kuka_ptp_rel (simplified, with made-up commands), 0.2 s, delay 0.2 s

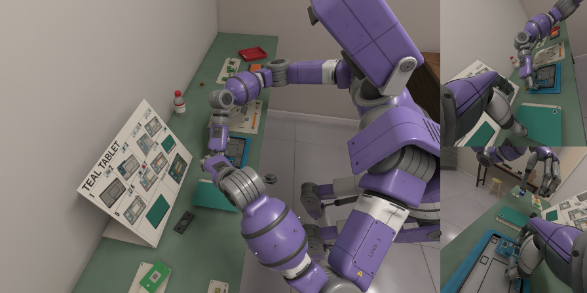R joints 106 27 -76 86 101 -62 -36, 519 30 13, -14 7 -99, 5 100 7, 18, tips 17 22 107, 17 67 108, 7 45 63, -10 42 56. L joints 61 52 -5 122 81 -76 -13, 497 196 123, 15 -20 -97, -62 74 -25, 83, tips 15 2 125, 21 -95 126, 4 -96 125, -12 -96 122. Torso joints 253. Base. Camera 385 618 714, 17 -67 -72, -97 -22 -2

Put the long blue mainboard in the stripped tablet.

R: PTP_REL {A1 -0.06, A2 0.09, A3 -0.02, A4 0.15, A5 -0.13, A6 0.13, A7 0.12}
R: GRIP(2.8)
L: PTP_REL {A1 -0.01, A2 0.01, A3 0.02, A4 0.05, A5 0.00, A6 0.00, A7 0.03}
L: GRIP(83.0)
